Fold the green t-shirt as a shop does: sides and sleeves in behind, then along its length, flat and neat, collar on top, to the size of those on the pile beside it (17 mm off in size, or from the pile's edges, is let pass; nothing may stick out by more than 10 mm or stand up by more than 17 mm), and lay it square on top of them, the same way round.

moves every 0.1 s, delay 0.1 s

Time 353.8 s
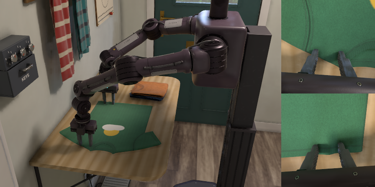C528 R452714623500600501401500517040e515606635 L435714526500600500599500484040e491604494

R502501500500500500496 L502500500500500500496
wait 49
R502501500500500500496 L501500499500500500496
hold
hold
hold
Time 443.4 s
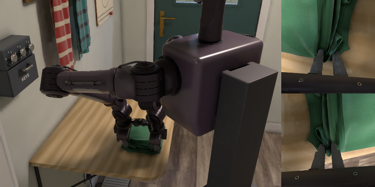C528 R518710515504597525515474596023e540605554 L483710522504597525485525405032e434600463

R501498495497500501525 L501498495497500501516
R500498496497500501500 L500497496497500501500
R500498496496500501500 L500497495497500501500
R500498495496500501500 L500498495497500501500
R500498496497501501500 L501498495497500500500
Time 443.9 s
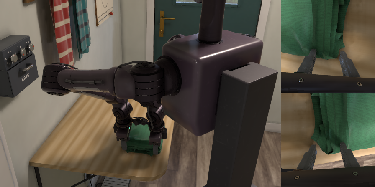C528 R518709513503598519515481597048e543604557 L483709520503598519484519403048e435599464

R501498498 L501498498498500500500
R501499499500500500503 L501499499499500500503
hold
hold
hold
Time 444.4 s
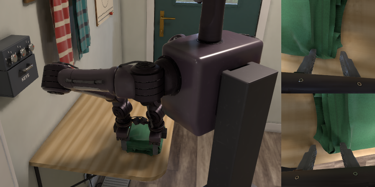C528 R517709512503598518516482597051e543604557 L483709519503598517484518403051e435599465

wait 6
R502501500500500500497 L501501499
R502503499 L501503499501500500497
R501504499 L501504499
R501504499501500500500 L501504499
R502504500 L501504499
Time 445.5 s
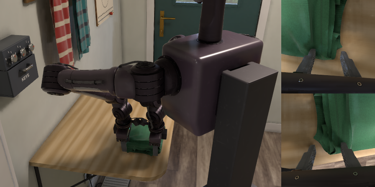C528 R517710512503598518516482597049e543606556 L483710519503598518484518403051e435600464

R502504500 L501503500501500500500
R501504500501500500500 L501503500
R501503500 L501504499
R501503499 L501504498501500500500
R501504499 L502503499
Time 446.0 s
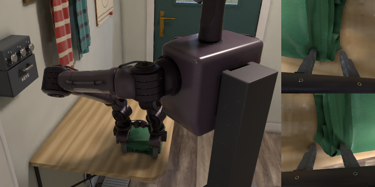C528 R518713512503598519516481597048e542607555 L483713519503598519484519403048e435602463

L502502499
L501501500500500500497
L501501500500500500496
R501502500501500500500 L501501500500500500509
hold
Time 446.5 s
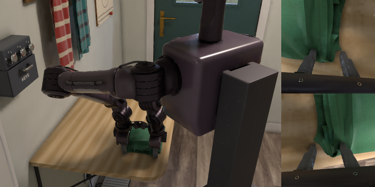C528 R517713512503598519515481597048e542607555 L483713519503598519484520403048e435602464

hold
L501501499
hold
hold
R502502501501500500495 L501501500501500500496
R502502502502500500491 L502501501502500500492
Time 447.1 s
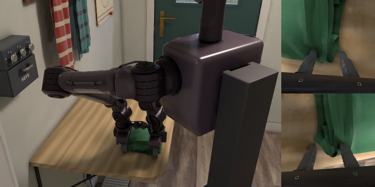C528 R517713512503598520515480597048e542607555 L483713519503598520485520403047e435602463

R502502503503500499500 L502501502503500500500
R502502504503500499487 L502501503503500500490
R502501504503500500500 L502501504503500499500
R502501504504500500496 L502501506505500499490
R502501505505500499500 L501501504504500499500
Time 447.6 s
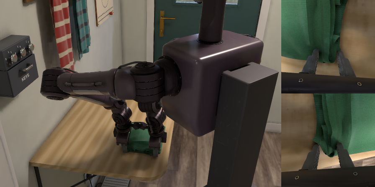C528 R518713513504597524515476596031e541607553 L483713520504597524484524404031e434602462

R502501503504500499496 L501500502504499499497
R502501504504500500500 L502501503504499500500
R502501504504500500496 L502501503504500500496
R502501505505500499500 L502501504504500499500
R501501504505500499495 L502501503504500499495
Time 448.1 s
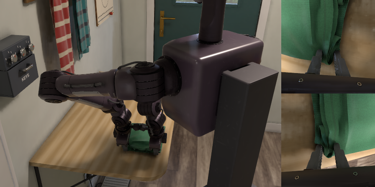C528 R518713514505595531515468594024e538608549 L483713521505595531485531406024e434603458

R502502505505500499500 L502501504505500499500
R502501503503500500496 L502501503504500499496
R502501504503500500500 L502501504503500500500
R501501504502500500496 L502500504502500500496
R502501505
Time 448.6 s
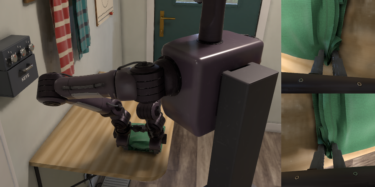C528 R518713516506593537514463592012e536609546 L483713522506593537485537408012e433604455

R502500503500500500496 L502500502500500500496
R502499502 L502499502500500500500
R502499502 L502499502
hold
R501501500
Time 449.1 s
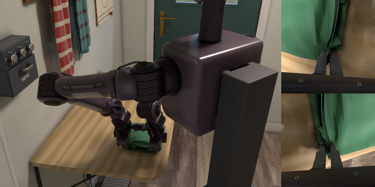C528 R518713517506593537514462592008e536608547 L483713524506593537485538408006e433604456

hold
hold
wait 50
R501496501498500501500e502494505 L501495501498500500500
R502492502496500501500e505491510 L501491501496500501500
R502490502495500501500 L502490502496500501495
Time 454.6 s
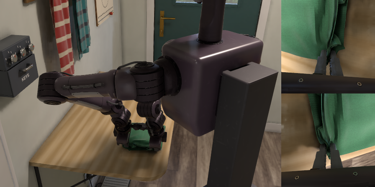C528 R518711518505594535514465592008e537606549 L483711524506594534485535407006e433603458

R502490502495500501500 L502489503496500501500
R502490501495500501500 L501489502495500501500
R501489501496500501500 L501489502495500501500
R501489501496500501495 L501490502496500501500
R502490501495500501500 L501490502496500501500
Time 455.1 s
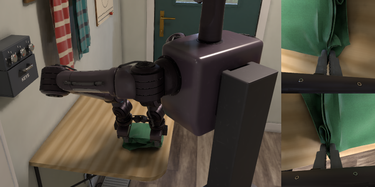C528 R519706519504596526515473595007e542602557 L484706525504596526485527405004e434599462

R502490502495500501500e509487511 L501489502495500501500
R502490502496500500500e506486508 L502490502495500501500
R501494501498500500500e504493505 L502494501
Re502499502
hold
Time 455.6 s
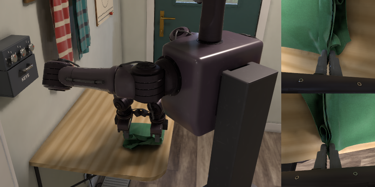C528 R519702520503598521515479597005e545597561 L484702526503598521485521403004e435597466

hold
hold
R502499500
hold
hold
hold
